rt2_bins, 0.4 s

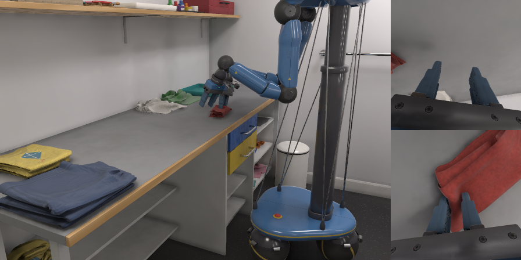R 480 -13 818, 8 27 -96, 25 92 29, 23. L 424 327 911, 45 0 -89, 34 92 18, 50. Base. Camera -279 1806 1273, 44 -85 -29, -89 -46 -2

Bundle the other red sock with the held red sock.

0 129 132 128 157 120 127 225 128 128 128 128 128 128 120 128 128 128
